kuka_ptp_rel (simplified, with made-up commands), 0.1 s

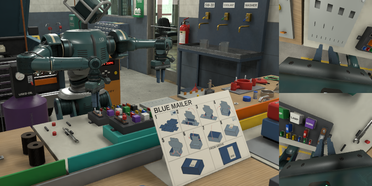R joints 88 39 -92 116 -93 88 -136, 391 -120 949, 0 0 -100, 54 -84 0, 12. L joints 79 78 -73 127 92 -96 47, 346 321 997, 0 0 -100, -2 -100 0, 20. Torso joints 408. Base. Camera 1672 -718 1431, -79 53 -29, 56 83 0

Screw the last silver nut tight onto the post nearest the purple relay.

R: PTP_REL {A1 -1.03, A2 -1.45, A3 0.15, A4 -2.00, A5 -1.06, A6 0.17, A7 -0.90}
R: GRIP(6.9)
L: PTP_REL {A1 -0.25, A2 0.00, A3 -0.18, A4 0.00, A5 -0.29, A6 0.30, A7 -0.02}
SET_torso({t1 2.1})
